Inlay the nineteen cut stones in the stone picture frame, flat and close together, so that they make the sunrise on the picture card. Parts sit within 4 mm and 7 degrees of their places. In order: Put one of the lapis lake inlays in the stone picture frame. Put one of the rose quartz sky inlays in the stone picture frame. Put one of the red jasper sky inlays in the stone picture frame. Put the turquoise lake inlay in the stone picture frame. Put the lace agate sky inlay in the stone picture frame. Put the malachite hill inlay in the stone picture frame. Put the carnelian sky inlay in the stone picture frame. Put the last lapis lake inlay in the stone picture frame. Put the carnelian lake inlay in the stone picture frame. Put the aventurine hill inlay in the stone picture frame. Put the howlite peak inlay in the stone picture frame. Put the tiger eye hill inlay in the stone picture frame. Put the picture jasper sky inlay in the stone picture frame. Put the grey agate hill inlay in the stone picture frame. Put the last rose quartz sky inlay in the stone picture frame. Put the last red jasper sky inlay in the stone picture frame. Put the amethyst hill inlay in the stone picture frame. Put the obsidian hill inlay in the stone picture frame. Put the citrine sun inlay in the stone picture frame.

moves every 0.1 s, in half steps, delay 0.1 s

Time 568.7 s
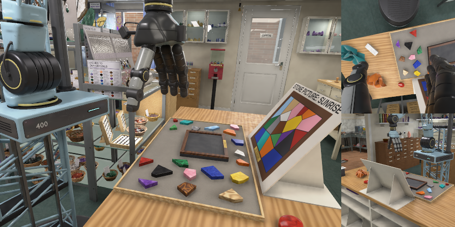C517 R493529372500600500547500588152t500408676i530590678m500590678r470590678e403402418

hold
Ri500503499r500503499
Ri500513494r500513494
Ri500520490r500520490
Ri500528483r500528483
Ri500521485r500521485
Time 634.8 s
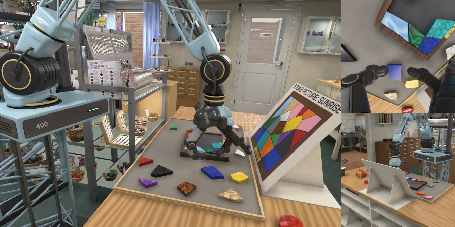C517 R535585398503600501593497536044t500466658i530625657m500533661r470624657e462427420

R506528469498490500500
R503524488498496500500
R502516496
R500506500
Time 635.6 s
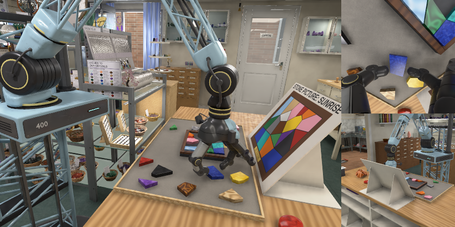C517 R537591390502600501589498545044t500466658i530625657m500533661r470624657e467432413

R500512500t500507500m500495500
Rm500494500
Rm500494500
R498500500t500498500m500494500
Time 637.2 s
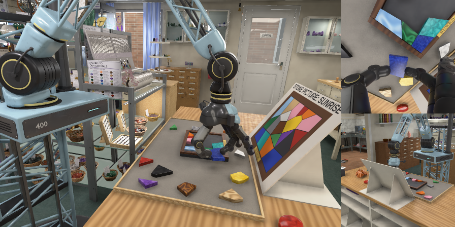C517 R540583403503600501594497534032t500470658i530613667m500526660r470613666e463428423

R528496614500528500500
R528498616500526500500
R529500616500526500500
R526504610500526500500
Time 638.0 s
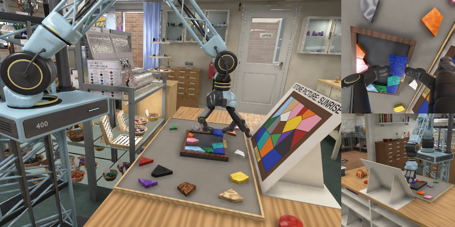C517 R552583448502600500600498497032t500470658i530613667m500526660r470613666e466434452

R503520516
R500512502
hold
hold
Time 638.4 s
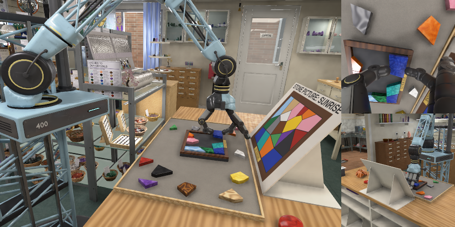C517 R553587453503600499600497493032t500470658i530613667m500526660r470613666e468437455

hold
R498502500
R498506500500502500500
R500510500e505508510
R500510500
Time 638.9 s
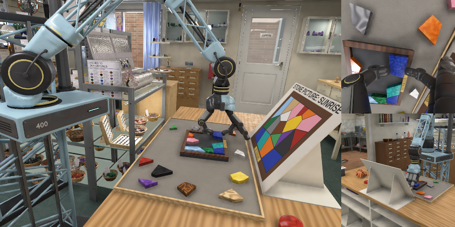C517 R553588453503600499600497492032t500470658i530613667m500526660r470613666e468437455

R500508502
R502504500
R502502500
hold
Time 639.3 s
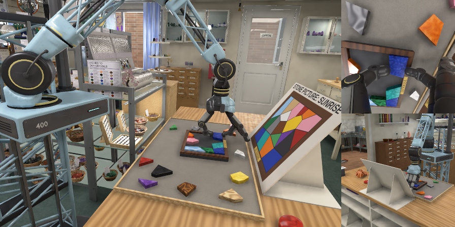C517 R553590453503600499600497492032t500470658i530613667m500526660r470613666e469438457

hold
hold
R500500500t500501500i500503498m500499500
Rt500501500i500501500m500499500
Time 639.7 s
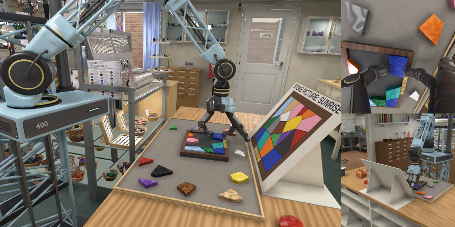C517 R553590453503600499600497492032t500470658i530613667m500526660r470613666e469438457

Rt500499500m500501500
hold
Rt500498500m500502500
Rt500497500i500505497m500504500r500505497
Rt500498500i500508494r500508494
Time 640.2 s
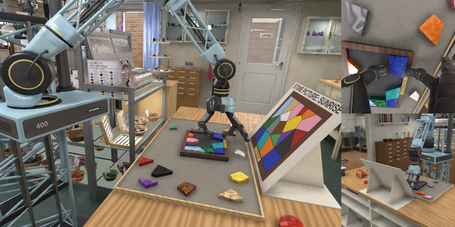C517 R553590453503600499600497492034t500469658i530613666m500527660r470613666e469438457

Ri500508493r500508494
Ri500506495r500506495
Ri500505496r500504496
Rr500503498
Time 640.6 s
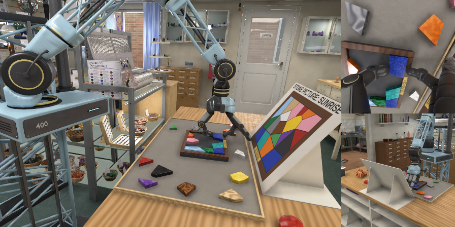C517 R553590453503600499600497492039t500467658i530620661m500530660r470622660e469438457

hold
hold
R500490500t500499500i500501499m500502500
R502480504500496500500
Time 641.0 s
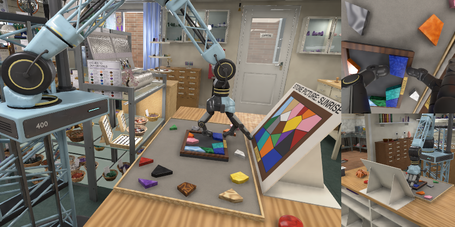C517 R553590453503600499600497492040t500467658i530624657m500530660r470625657e469438457

R513472513500482498500
R524474524500466496500
R537480535502450494500
R545488543503438492500
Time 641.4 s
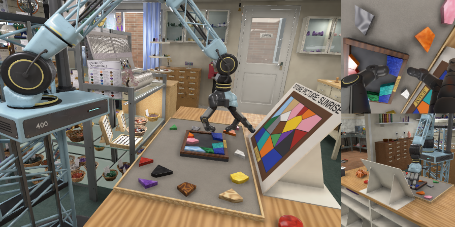C517 R557585457505600500599495510042t500466658i530625657m500532660r470625657e468437456

R552494546505432490500
R552496546505430490500
R552498548507430489500
R554500548509432491500
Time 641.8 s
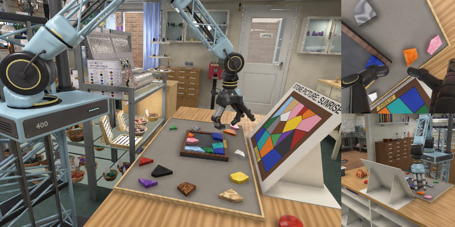C517 R568583467510599507581488557042t500466658i530625657m500532660r470624657e473439449

R554502546512432493500
R551506544512434493500e545544459
R545508539510442493500
R537512533510452495500
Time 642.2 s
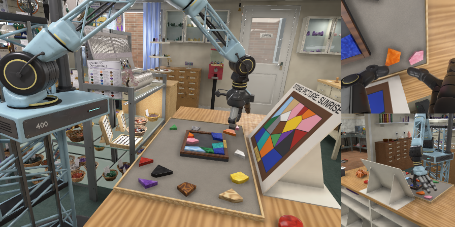C517 R579584477508598518543480588042t500466658i530625657m500532660r470624657e482447441

R526518522508468497500
R517524513506480500500
R507520508502490500500
R502512502
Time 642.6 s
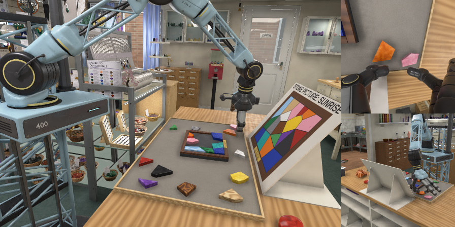C517 R584588482505597523522476595042t500466658i530625657m500532660r470624657e489456436

R500504500
hold
hold
R500504498
R500508498
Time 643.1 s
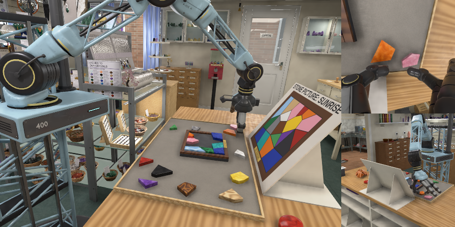C517 R584589482505597523522476595042t500466658i530625657m500532660r470624657e490457436

R500514500
R500514500
R494510500
R488506501
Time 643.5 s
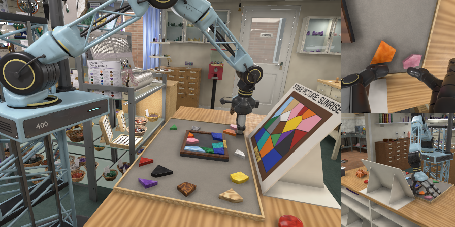C517 R584592482505597523522476595042t500466658i530625657m500532660r470624657e490459436

R484502501
R484500501
R490494501
R498488500
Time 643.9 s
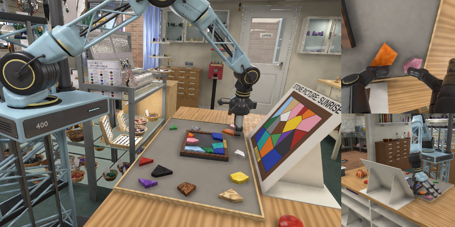C517 R581592482505597523522476595042t500466658i530625657m500532660r470624657e490457436

R502484500
R500484500
hold
R500496498
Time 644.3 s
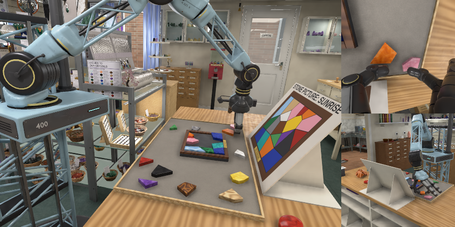C517 R581590482505597523522476595042t500466658i530625657m500532660r470624657e488456436

hold
R500498500
hold
hold
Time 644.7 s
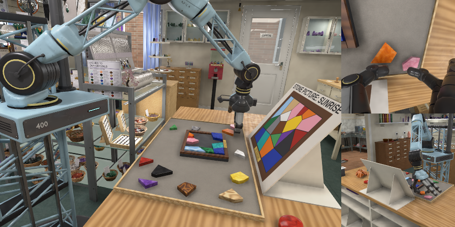C517 R581589482505597523522476595042t500466658i530625657m500532660r470624657e488455436

R498494498500504500500
R494490496498510500500
R486490495492520501500
R479494493488532503500
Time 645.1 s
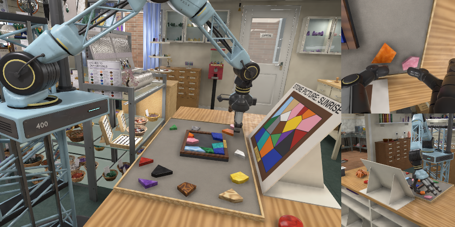C517 R581588482506597523525477594042t500466658i530625657m500532660r470624657e487454436

R473496494484544507500
R469498490483552509500
R469502490483548509500
R473506492487542509500
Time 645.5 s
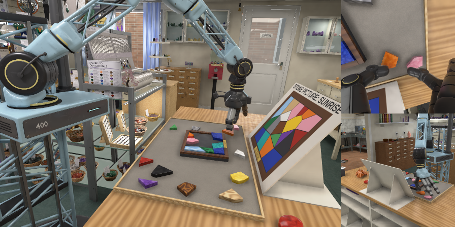C517 R576587480506599511553487584042t500466658i530625657m500532660r470624657e482449447

R483512493490530507500
R490516495492520507500
R494516496
R498512500
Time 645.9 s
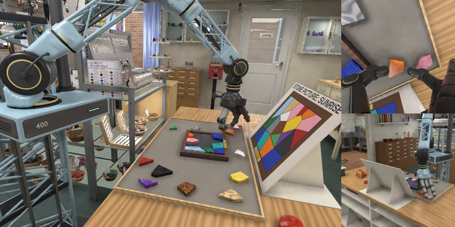C517 R571590478502600503573496569042t500466658i530625657m500532660r470624657e480450455

R498506498500500500500
hold
R500500500
hold
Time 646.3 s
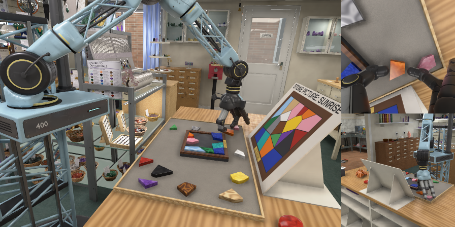C517 R571591478502600502573497568042t500466658i530625657m500532660r470624657e481451456

Rt500503500m500498500
R500506500t500506500m500495500
R500510500m500495500
R500508500t500504500m500495500
Rt500498500m500495500
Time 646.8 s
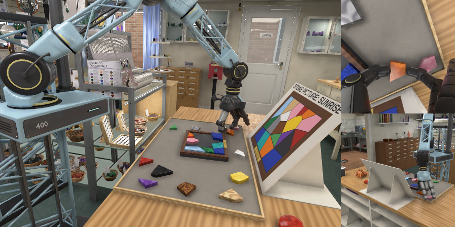C517 R571593478502600502573497568033t500471658i530625657m500528660r470624657e481452456

Rm500495500
Rt500500499i500497502m500498498r500498502
Rt500501499i500495504r500496504
R498500498t500503499i500493506m500498499r500495504
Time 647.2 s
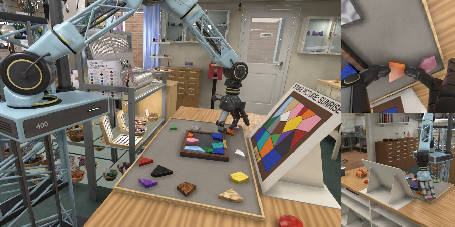C517 R571593478502600502573497568032t500469658i530623658m500525660r470624658e482452456

Rr500496503
R500490500i500494505r500497502
R498478498500502500500r500495504
R493462488500510500500m500496499r500495504
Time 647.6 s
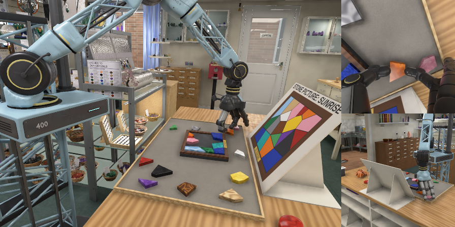C517 R571592478502600502573497568031t500470658i530616664m500525660r470618662e481451456

R486454473498520500500e470466502
R474460452498538500500e464460501
R461474437500554500500e464460497
R459486427500562500500
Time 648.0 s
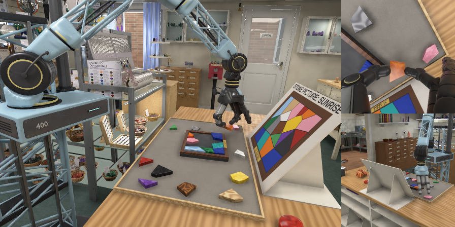C517 R567584471503600501586497551031t500470658i530615665m500525661r470614666e476445456

R456492423500564500500
R456498423500564502500
R458500425500560502500
R463502434498552500500
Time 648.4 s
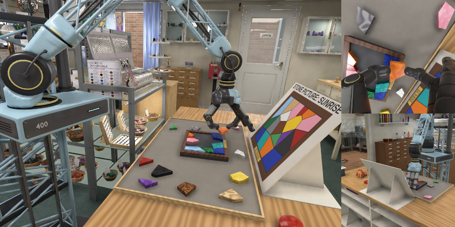C517 R557582455503600501600497506031t500470658i530615665m500525661r470614666e469437454

R470504448498544500500
R477510464498532502500
R486514473500522502500
R491514485500512500500
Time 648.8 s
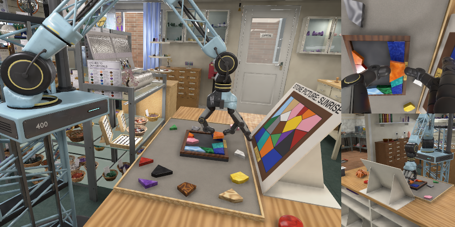C517 R552584445503600499597497476031t500470658i530615665m500525661r470614666e466435453

R496510494
hold
hold
hold
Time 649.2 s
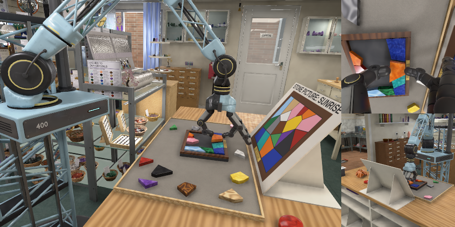C517 R551586444503600499596497473031t500470658i530615665m500525661r470614666e467435453

hold
R500500500502498500500
R498500500504498500500
R498504498504498500500
R500508498
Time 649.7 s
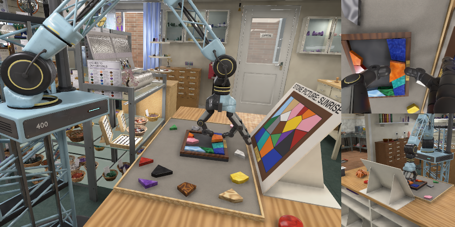C517 R551586444503600500596497474031t500470658i530615665m500525661r470614666e467435452

R500512500
R500514500
R502512500
R504508500
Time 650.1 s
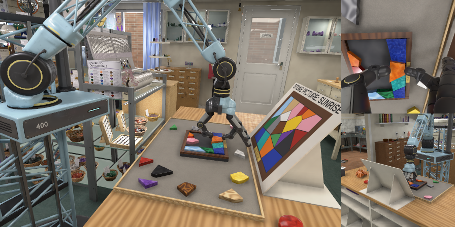C517 R551588444503600501597497474031t500470658i530615665m500525661r470614666e469436451

R504502500
hold
hold
hold
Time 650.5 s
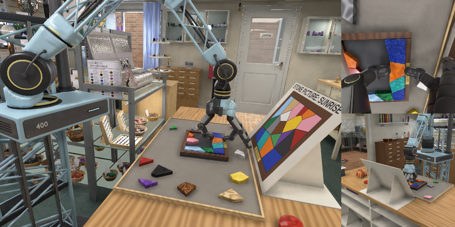C517 R551590443503600501597497474031t500470658i530615665m500525661r470614666e469437451

Rt500501500m500498499
Rt500499500m500499500
Rm500501500
Rt500499500
Rt500498500i500501500m500502500r500501499
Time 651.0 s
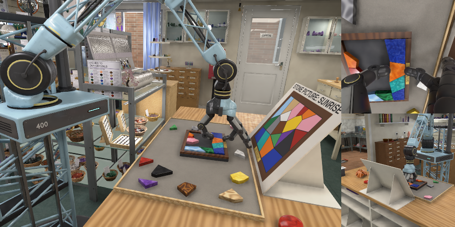C517 R551589443503600501597497474032t500470658i530615665m500525661r470614666e469437451

Rt500497500i500505496m500505500r500505496
Rt500499500i500507494r500508494
Ri500507494m500503499r500508494
Ri500506495r500506495
hold
